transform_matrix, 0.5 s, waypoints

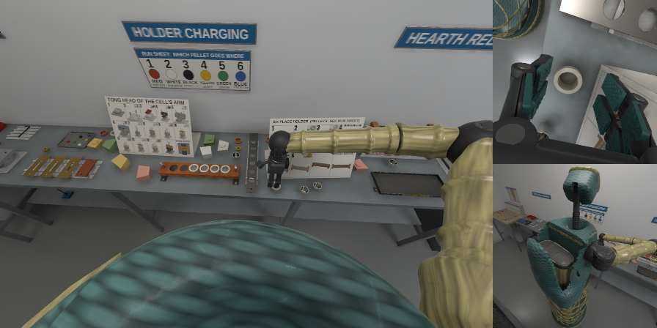R 569 -2 935, -1 0 -100, 98 18 -1, 63. Base. Camera 121 16 1639, 57 14 -81, 23 -97 0
matrix: -0.179 0.984 -0.007 0.569 0.984 0.179 -0.004 -0.002 -0.003 -0.008 -1.000 0.935; gripper: 0.063
base: 0.000 0.000 0.000

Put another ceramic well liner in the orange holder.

matrix: -0.179 0.984 -0.008 0.569 0.984 0.179 -0.007 -0.022 -0.006 -0.009 -1.000 0.920
